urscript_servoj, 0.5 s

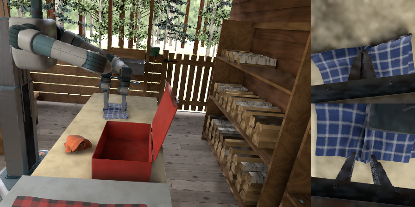R joints 81 21 -106 113 -107 76 -87, 484 -33 830, 2 0 -100, 4 -100 0, 40. L joints 66 9 -82 82 -113 91 74, 600 -36 814, -2 0 -100, 5 -100 0, 3. Torso joints 737. Base. Camera 721 -1489 1386, 6 94 -33, 100 -3 9
servoj([1.4124, 0.3578, -1.8425, 1.9740, -1.8667, 1.3330, -1.5105]) # right
rq_move(176) # right
servoj([1.1593, 0.1580, -1.4316, 1.4297, -1.9650, 1.5804, 1.2923]) # left
rq_move(249) # left
set_torso([0.737])
set_base([0.000, 0.000, 0.0000])

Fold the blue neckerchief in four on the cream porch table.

servoj([1.4026, 0.3538, -1.8465, 1.9638, -1.8758, 1.3280, -1.5131]) # right
servoj([1.1563, 0.1576, -1.4333, 1.4246, -1.9644, 1.5788, 1.2892]) # left
rq_move(245) # left
set_base([0.000, 0.000, -0.0003])
